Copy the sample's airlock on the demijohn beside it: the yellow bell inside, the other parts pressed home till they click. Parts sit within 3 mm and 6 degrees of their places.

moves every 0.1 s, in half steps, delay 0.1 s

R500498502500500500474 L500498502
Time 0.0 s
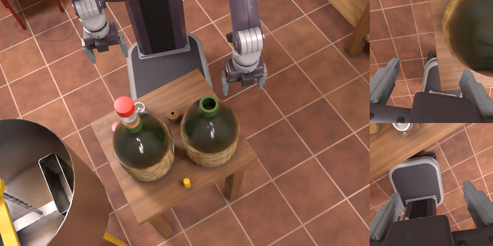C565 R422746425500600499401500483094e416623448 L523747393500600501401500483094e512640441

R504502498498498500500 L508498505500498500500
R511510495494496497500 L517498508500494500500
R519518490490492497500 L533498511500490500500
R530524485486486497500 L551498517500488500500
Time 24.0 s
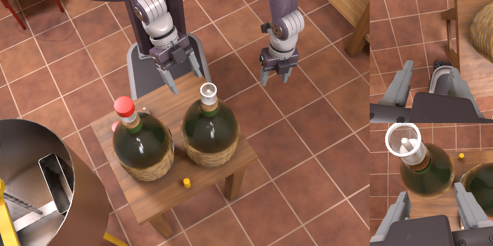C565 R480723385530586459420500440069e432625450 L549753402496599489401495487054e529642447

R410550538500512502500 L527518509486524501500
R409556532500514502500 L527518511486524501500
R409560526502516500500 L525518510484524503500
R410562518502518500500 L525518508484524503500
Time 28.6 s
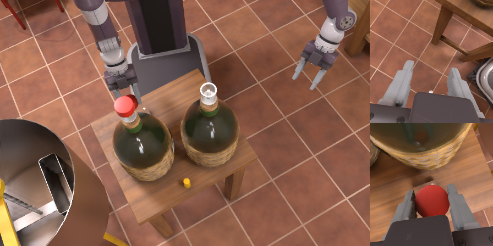C565 R439771398517586453406499465048e427652431 L575772410465584458423500564054e558671461

R590450526502470498500
R592456526500470500500
R592458523500472498500
R583464518500476498500
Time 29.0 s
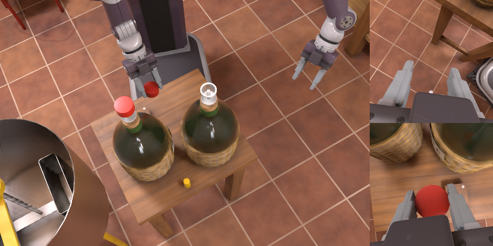C565 R459761403526587457416499446048e436643440 L575772410465584458423500564054e558671461

R569472514500480498500
R549480511500486498500
R532486505500492498500
R516492503500496500500
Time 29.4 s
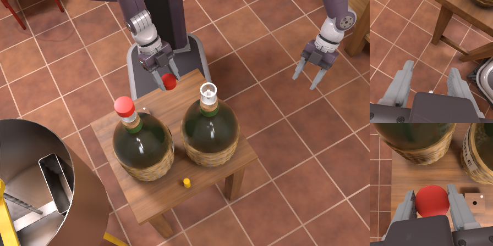C565 R471757405531586461422500438048e439640444 L575772410465584458423500564054e558671461

R504496502500498500500
hold
hold
hold
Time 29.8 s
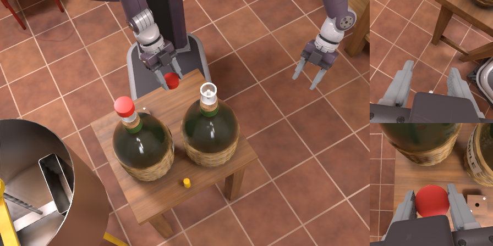C565 R471757405532586461423500437048e440640444 L575772410465584458423500564054e558671461

B500503496
B499508489
B498513481
B497519473
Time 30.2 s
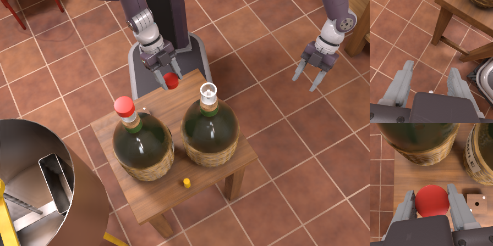C565 R471757405530586460421500439048e441640446 L575772407464584459425500566054e560671458

B497525465
B496530458
B496534451
B496538445
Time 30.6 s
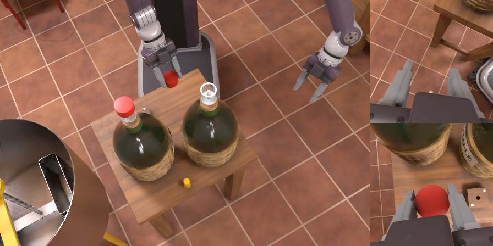C565 R470757407525586456414500450048e445640450 L573772395459584464434500575054e565671448

B495543439
B495547434
B495550429
B495552426
